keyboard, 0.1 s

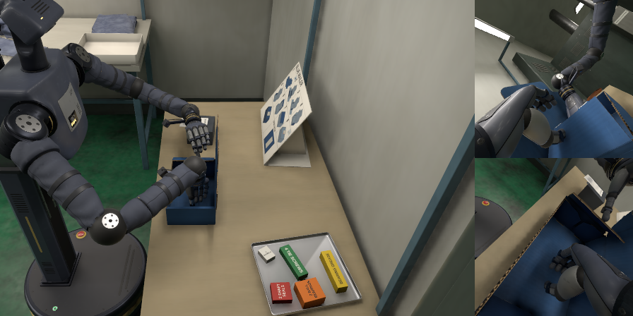R -113 980 953, 2 98 -22, -4 22 97, 26, tips 15 26 124, 21 65 124, 4 68 125, -12 68 121, -27 71 109. L -104 850 1076, 29 56 -78, -2 82 58, 52, tips 15 -14 124, 21 -81 125, 4 -82 126, -12 -82 122, -28 -84 109. Base. Camera 1780, 3 63 78, 100 -4 0

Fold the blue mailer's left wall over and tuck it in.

R> z16 index 0 1 0 L> f8 s6 k1
